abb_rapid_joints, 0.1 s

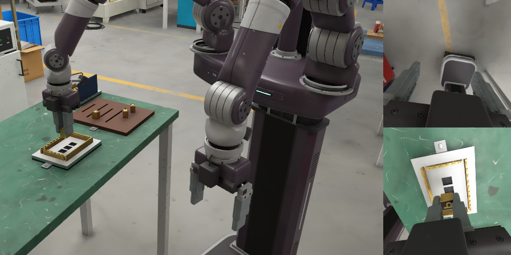R joints 29 48 31 71 -1 31 -48, 452 -407 886, -1 0 -100, 34 -94 0, 21. L joints 2 37 21 90 0 32 -2, 484 205 967, 0 0 -100, 0 -100 0, 94. Torso joints 799. Base. Camera 980 567 1459, -66 -59 -46, -68 73 5
T_ROB_R: MoveAbsJ [29.0,48.0,30.8,70.6,-0.7,31.0,-48.2], vmax, fine, tool0;
T_ROB_R: g_MoveTo 21.2;
T_ROB_L: MoveAbsJ [2.2,37.3,20.8,90.0,0.0,31.9,-2.2], vmax, fine, tool0;
T_ROB_L: g_MoveTo 94.0;
Set_torso [799.1];
Set_base [0.0,0.0,0.0];

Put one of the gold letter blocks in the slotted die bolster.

T_ROB_R: MoveAbsJ [28.0,53.3,29.6,66.1,-0.3,30.9,-47.6], vmax, fine, tool0;
T_ROB_R: g_MoveTo 0.2;
T_ROB_L: MoveAbsJ [2.2,37.2,20.8,90.0,0.0,31.9,-2.2], vmax, fine, tool0;
